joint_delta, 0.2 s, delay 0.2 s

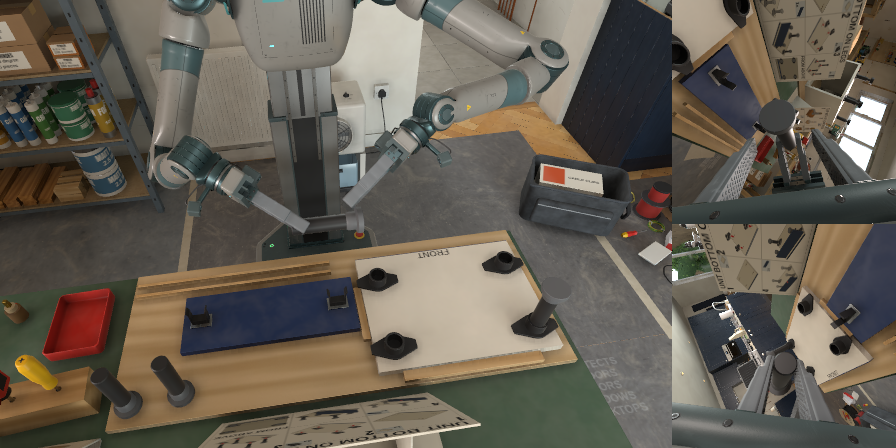R joints 24 20 -18 116 60 -68 -80, 626 -43 1116, 46 78 -41, -63 -4 -78, 30. L joints 57 52 -73 124 50 -30 -38, 597 60 1139, 48 -77 -43, 63 -4 77, 84. Torso joints 874. Base. Camera 1227 -32 1749, -68 7 -73, 13 99 -3

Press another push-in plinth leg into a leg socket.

R490495505506503509508470 L475433508444460507517500 B500500500
